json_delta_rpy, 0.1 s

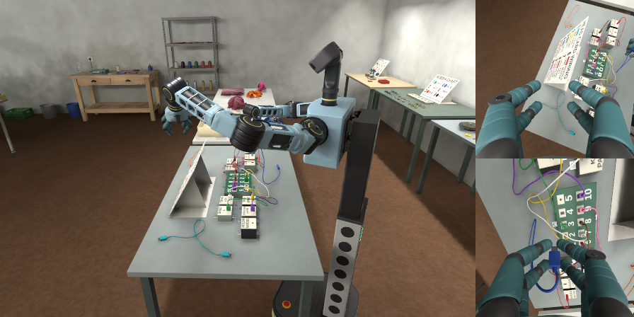R 455 -96 252, 0 -5 -100, 96 28 -1, 5, tips 19 -11 131, 19 10 131, -19 14 132, -19 -15 132. L 572 363 504, 39 -40 -83, -71 -71 0, 40, tips 19 28 131, 19 -28 131, -19 -28 131, -19 28 131. Base. Camera -176 1223 888, 44 -79 -43, -88 -47 -2

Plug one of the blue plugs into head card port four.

{"right": {"position": {"x": 4.1, "y": 14.1, "z": -17.6}, "rotation": {"roll": -3.8, "pitch": -1.5, "yaw": 2.0}}, "left": {"position": {"x": 0.1, "y": 0.5, "z": -0.2}}}
